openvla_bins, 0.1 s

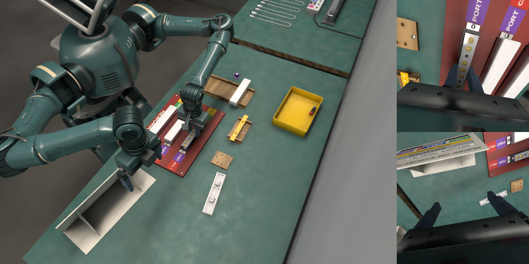R -149 107 787, 1 61 79, 56 -66 50, 110. L -18 1 1110, 1 61 79, -87 -38 30, 24. Base. Camera 1682, -1 -61 -79

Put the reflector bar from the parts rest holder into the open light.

128 128 128 128 128 128 255 128 128 128 128 128 128 110 128 128 128
